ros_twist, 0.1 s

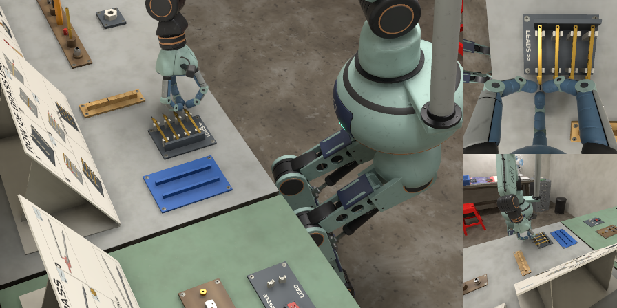R 441 63 821, -10 35 -93, 96 -22 -18, 10, tips 0 -13 133, 11 7 133, -11 7 133. Camera 615 1378 2005, -15 -69 -71, -98 18 4

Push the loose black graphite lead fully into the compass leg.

twist: {linear: {x: -0.006, y: 0.016, z: 0.000}, angular: {x: 0.03, y: 0.04, z: -0.08}}
gripper: {position: 0.010}
thumb: {thumb_x: 0.000, thumb_y: 0.000, thumb_z: 0.000}
index: {index_x: 0.000, index_y: 0.000, index_z: 0.000}
middle: {middle_x: 0.000, middle_y: 0.000, middle_z: 0.000}
